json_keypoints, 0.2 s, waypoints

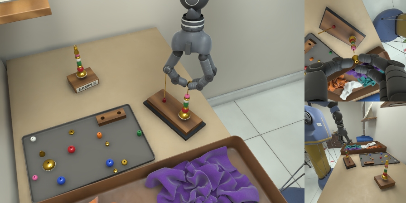R 613 -273 196, 1 26 -97, -91 41 11, 7, tips 0 -17 159, 15 16 161, -15 10 159. Base. Camera 807 324 820, -9 -66 -75, -99 13 1
{"arm": {"points": [612.5, -304.7, 311.5, 625.5, -279.0, 194.2, 600.9, -267.8, 197.1], "thumb": [0.0, -16.6, 159.0], "index": [15.2, 16.4, 160.5], "middle": [-15.2, 9.9, 159.4]}, "base": [0.0, 0.0, 0.000]}

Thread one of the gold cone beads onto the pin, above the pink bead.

{"arm": {"points": [617.0, -307.1, 306.7, 624.7, -279.1, 189.7, 602.8, -269.2, 193.1], "thumb": [0.0, -14.7, 157.9], "index": [15.2, 14.3, 159.6], "middle": [-15.2, 9.9, 159.3]}, "base": [-0.1, -0.1, 0.000]}
